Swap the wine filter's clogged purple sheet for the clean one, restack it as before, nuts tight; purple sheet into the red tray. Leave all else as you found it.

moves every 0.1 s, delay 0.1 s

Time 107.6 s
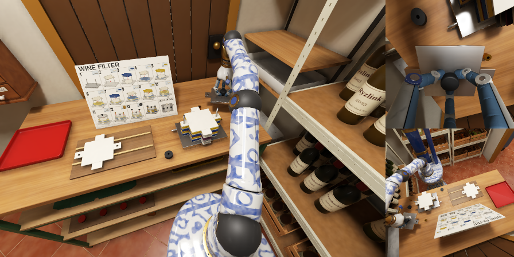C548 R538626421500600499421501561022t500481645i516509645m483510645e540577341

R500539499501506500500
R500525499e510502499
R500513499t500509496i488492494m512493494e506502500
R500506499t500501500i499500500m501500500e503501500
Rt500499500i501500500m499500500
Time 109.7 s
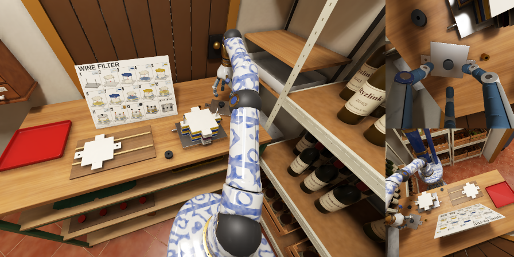C548 R536614419500600500416500555105t500435650i550529651m449530652e536575341

R478472472499490501500t500482496m480511495
R472484466499490500500t500492498
R469493461499490500500
R468498459499489501500e508463462
R468500459499489501500t500501500
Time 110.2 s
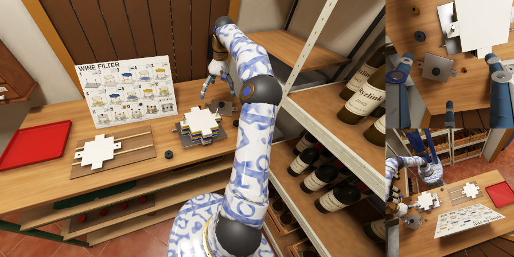C548 R522606401500600499407500538142t500417646i571541647m429541647e540554324

R468500460499490501500
R467500461499490501500
R472499465499491501500
R477499472499492501500
R486500482
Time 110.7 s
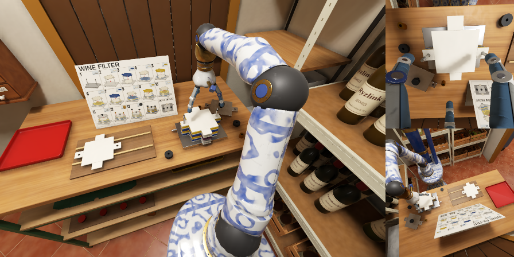C548 R507606383499600498402500522142t500418647i571541647m429541647e537543309

hold
hold
R500500501
hold
Rt500498499i502501499m498501499
Rt500490495i509505495m491505495
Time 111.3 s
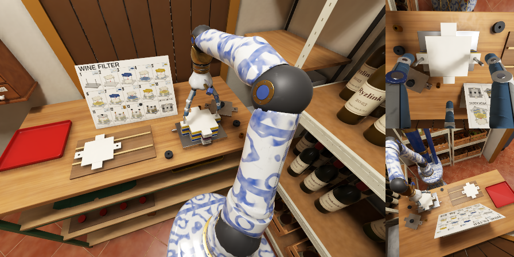C548 R505606381499600497402500520142t500418647i571541647m429541647e537542307

Rt500481487i517510488m483510488
Rt500477483i521512484m479513484
Rt500482486i517510486m482510486
Rm489506491
R500500500500499500500t500497496i505503495
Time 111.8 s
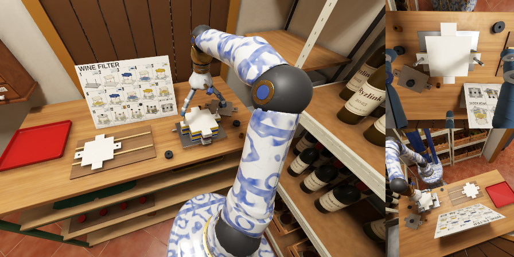C548 R505606381499600497402499521142t500393629i593553632m407554631e537542307

hold
Rt500501500m500500499
R500507500t500505505i494497504m506497504
R499519500t500511509i489493508m511494508
R499531500500500499500t500512510i489493509m511494509
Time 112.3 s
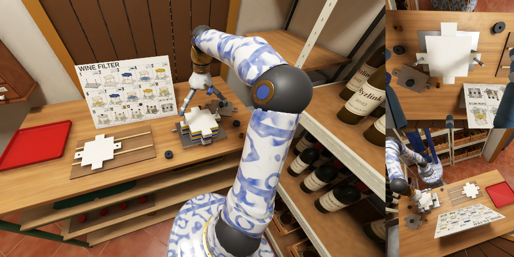C548 R505608381499600497402500520142t500394630i592554631m408553631e537542308

R499538500t500508506i490494508m510494508
R500535500500500500500t500502501i498499501m502499501
R500526500t500501501i496498502m504498503
R500514500t500506505i493496505m508496506
R500506500t500510507i490494507m512493508
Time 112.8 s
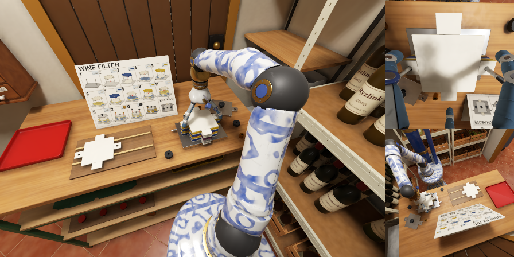C548 R505624381500600497402500520142t500404638i582547638m418548639e538544311

Rt500512508i491495507m513493507
Rt500512505i491495505m513493504
Rt500509503i491495503m510494502
Rt500508501i490495501m500499500
Ri499500501
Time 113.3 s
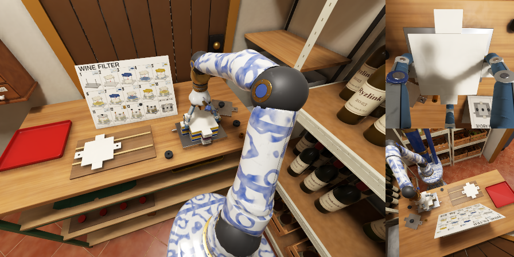C548 R505625381500600497402500520142t500418646i570540646m431540646e538544311

Rt500498500i497499502m507495503
Rt500500501i493496504m516491505
R499494500t500504502i485492504m519489505
R500485500m516491504
R500474500i487496503e501497496
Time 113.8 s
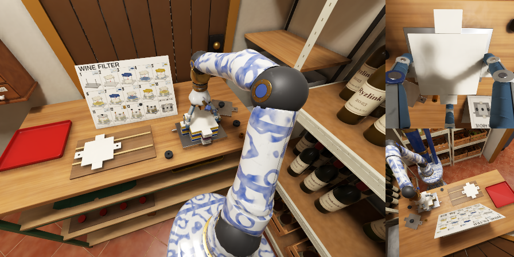C548 R505624381499600497402500520142t500417646i568536648m432539646e538544310

R500467499t500507502
R499463500
R496462499
R483468497
R464480492
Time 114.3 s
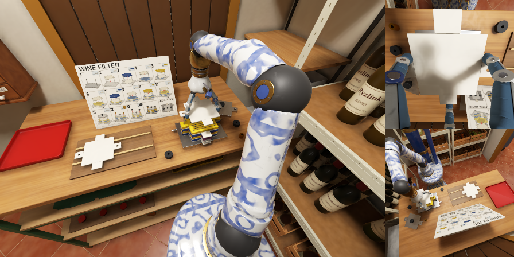C548 R503606380499600497402500520142t500417645i568536648m432539646e536542308

R449490490
R444496489
R444499489
R444501488500500499500
R445500488
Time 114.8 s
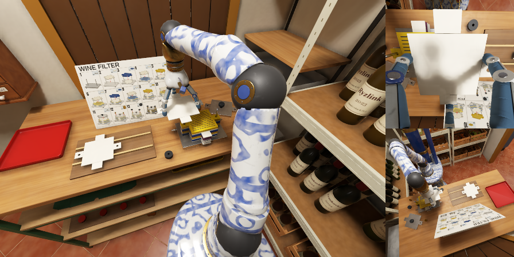C548 R477602375500600497402501520142t500417645i568536648m432539646e525544313

R444500489
R446505489e473515515
R448514489
R456526491
R466539493
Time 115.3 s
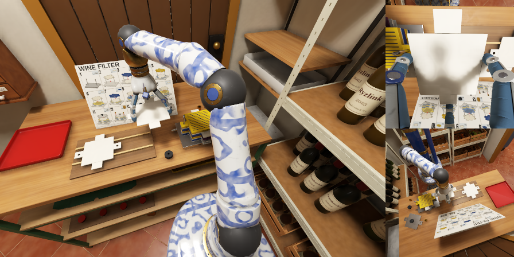C548 R449606369501600497402502520142t500417645i568536648m432539646e510552320

R477549495
R485554497500501500500
R492553498i487498503
R497550499
R500540499
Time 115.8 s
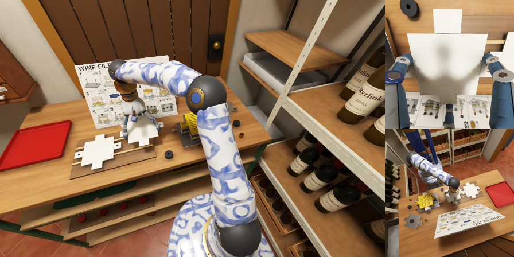C548 R440632367502600496402502521142t500417645i568536648m431539646e505557325

R500525500i489497503m515492504e502507508
R500512500t500503501i495499501m507496502
R500505500t500499500i501500500m500500501
Rm499500500
R500500500t500498500i501501500m499501500
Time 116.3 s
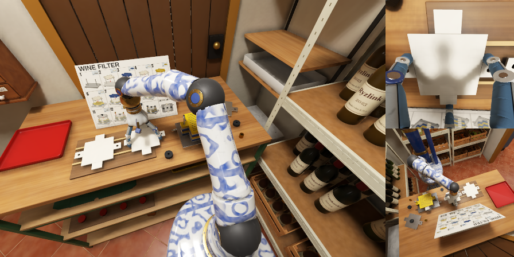C548 R439642367501600497402502521142t500416645i569537647m430540646e506560327

Rt500498499i501501500m499501500
Rt500497499i502502500m498501500
Rt500495497i506505496m494504497
R501496500t500497498m495503497
R501489500t500499499i504504497m497503498
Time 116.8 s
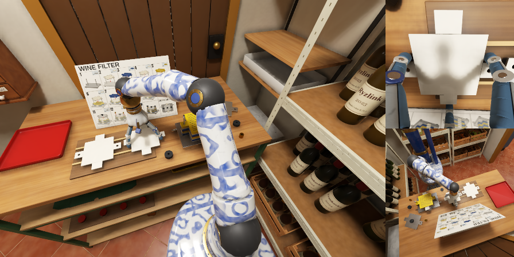C548 R439642367501600497402502521142t500412643i573540646m426542645e506559327

R500478500
R500468500
R502460500501499500500t500498499i503502498m498501499
R505454501i503502498m498501498
R511451502501500501500
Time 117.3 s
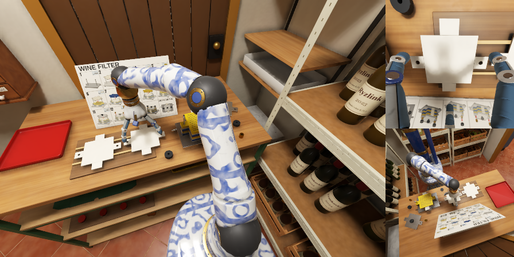C548 R440627367501600497402501520142t500411642i577544643m423545643e507555323

R519452504501500501500
R529461506
R539472508501500500500
R547484509e530485487
R551493509501499500500e531486486
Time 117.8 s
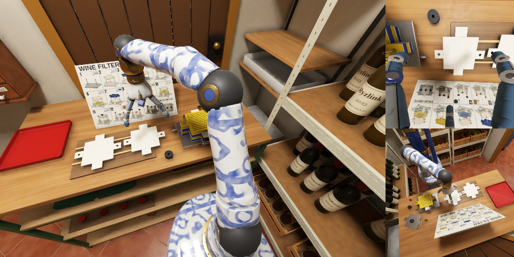C548 R454607370499600500402499520142t500410642i579545642m422545641e517547316

R551499509501499500500e529488485
R551500509e525490483
R552500509501500500500
R551500510
R552500510501500501500
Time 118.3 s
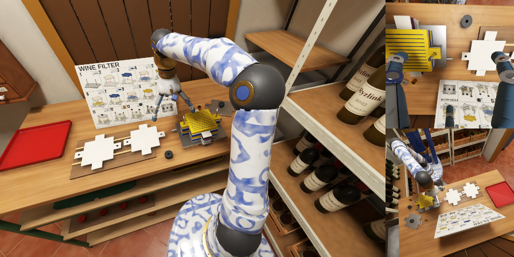C548 R481606375498600502402498519142t500410642i579545642m422545641e530541307

R551500510
R546499508501500500500
R537500507
R524500505
R511500502500500500500
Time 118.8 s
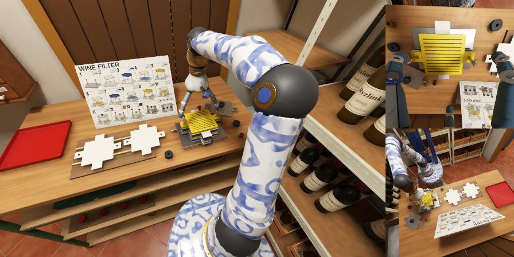C548 R504606380497600503402497519142t500410642i579545642m422545641e537539302

hold
hold
hold
R499513501
R499527500
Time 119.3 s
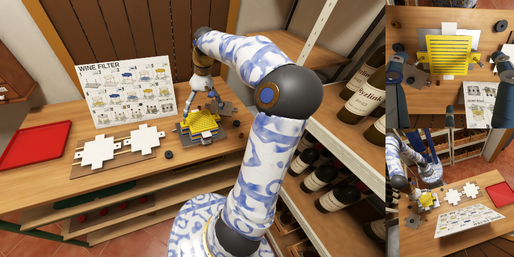C548 R505606380497600504402497518142t500410642i579545642m422545641e537540302

R499538500500499500500
R499540500e507505509
R499532500
R500522500t500505503i497499502m501499501
R500511500t500511505i493496505m506497505
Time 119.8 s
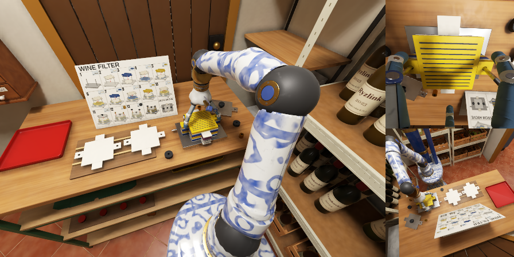C548 R505624380497600503402497518142t500410642i579545642m422545641e539542306

R500505500t500513504i489494505m509495505
Rt500510502i489494503m510494504
Rt500498499i490495501m511494502
Rt500491497i493496500m510494500
Ri501500500m511494500
